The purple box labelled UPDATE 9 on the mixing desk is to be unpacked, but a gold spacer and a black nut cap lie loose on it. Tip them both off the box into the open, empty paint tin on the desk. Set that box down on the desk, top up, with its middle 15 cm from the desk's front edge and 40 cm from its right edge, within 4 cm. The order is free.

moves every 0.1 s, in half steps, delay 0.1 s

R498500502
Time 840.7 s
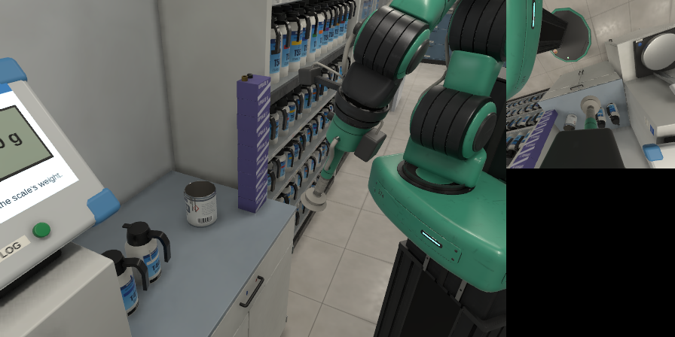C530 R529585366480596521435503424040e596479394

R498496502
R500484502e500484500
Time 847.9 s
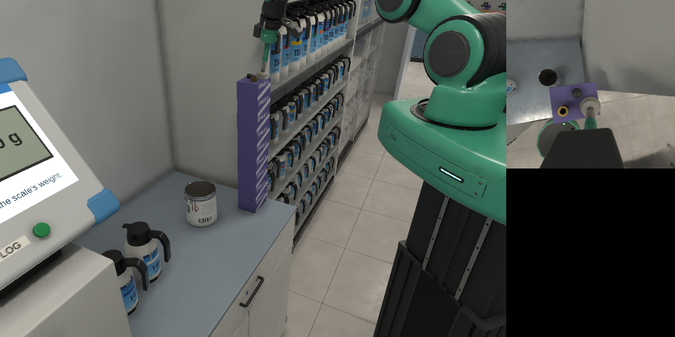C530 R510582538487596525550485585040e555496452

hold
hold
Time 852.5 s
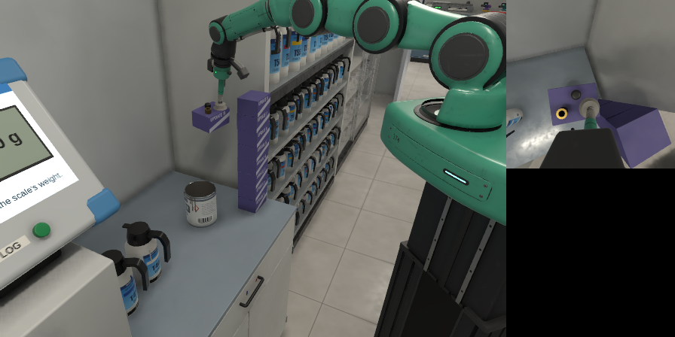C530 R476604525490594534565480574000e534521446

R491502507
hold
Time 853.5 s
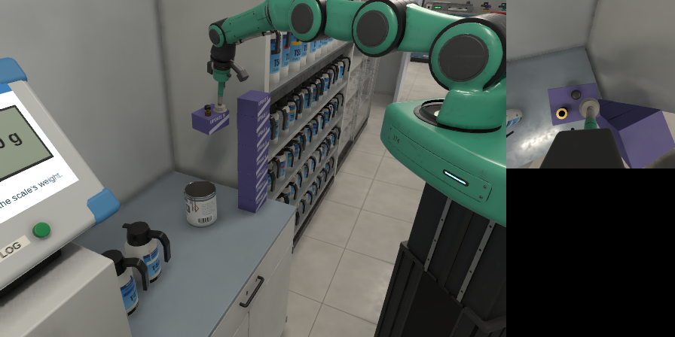C530 R476606525490594534565481574000e534526446

R493548507e498530500
R493552507e498532502
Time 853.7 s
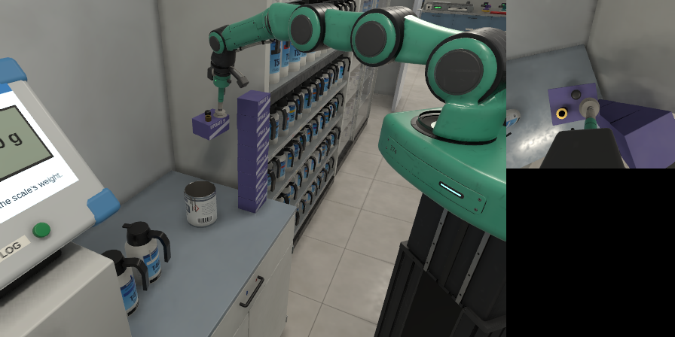C530 R476611525490594534565481574000e534530446

R493544507e498524502
R493532507e500512500
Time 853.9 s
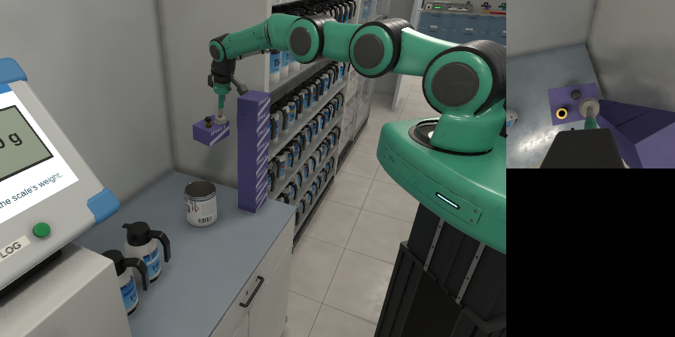C530 R476617525490594534565481574000e534536446

R493530505e500512500
R495542505e500522500
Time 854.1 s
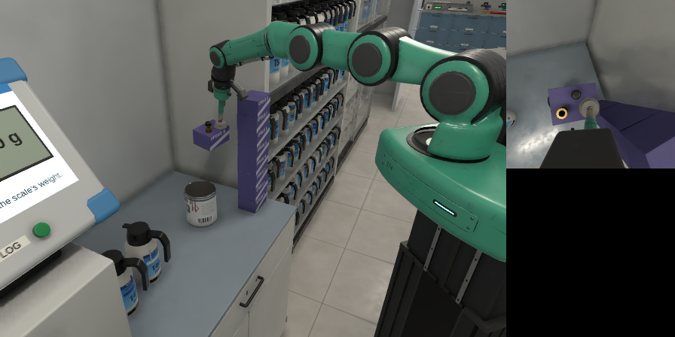C530 R475621525490594534565480574000e534540446

R493544505e498526502
R493536507e498520500
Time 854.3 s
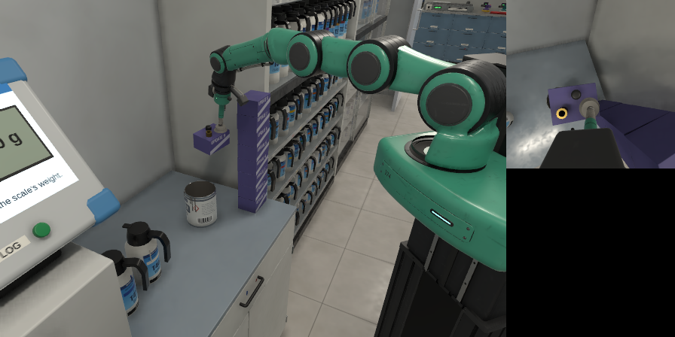C530 R476625525490594534565480574000e534544446

R493534507e498518502
R495538505e498518502
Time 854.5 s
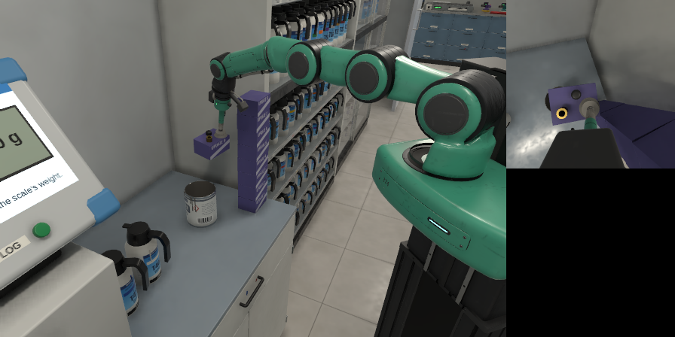C530 R475629525490594534565480574000e534548446

R493534505e500516502
R493534505e498518502
